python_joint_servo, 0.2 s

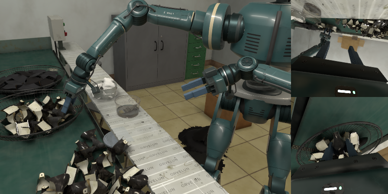R joints -55 110 10 69 -80 32 -111, 438 -693 810, 29 -34 -90, 93 32 18, 38. L joints 69 4 -91 114 -163 53 -119, 343 -227 944, 40 -82 -41, 90 44 0, 60. Torso joints 342. Camera 1084 -10 1278, -81 -41 -42, -45 89 1
right.servo_j([-0.956, 1.925, 0.170, 1.196, -1.388, 0.565, -1.931])
right.gripper.move(0.038)
left.servo_j([1.205, 0.074, -1.591, 1.991, -2.853, 0.929, -2.072])
left.gripper.move(0.060)
torso.move(0.342)

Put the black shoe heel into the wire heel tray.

right.servo_j([-1.091, 1.942, 0.248, 1.123, -1.304, 0.535, -2.006])
right.gripper.move(0.001)
